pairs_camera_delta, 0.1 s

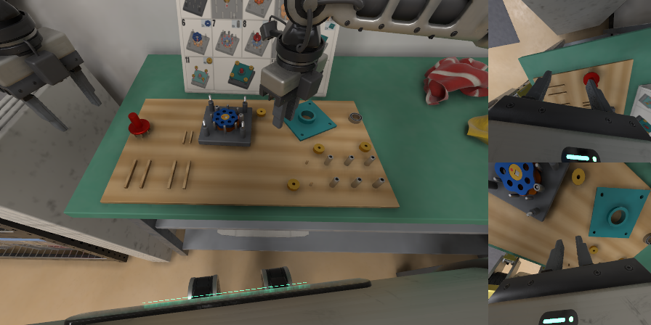R 82 -93 418, 0 55 83, 75 -55 37, 24. L -317 -98 383, 0 56 83, 44 -74 50, 67. Base. Head -6 56. Camera 390, 0 -56 -83

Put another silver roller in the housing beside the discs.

R: position x=+48 y=+29 z=-4 rotation rx=-0.4 ry=+0.2 rz=-0.1 | L: position x=+0 y=+0 z=+0 rotation rx=+0.0 ry=-0.1 rz=+0.0 grip=-1 | base forward=+0 left=+0 turn_left=+0.0
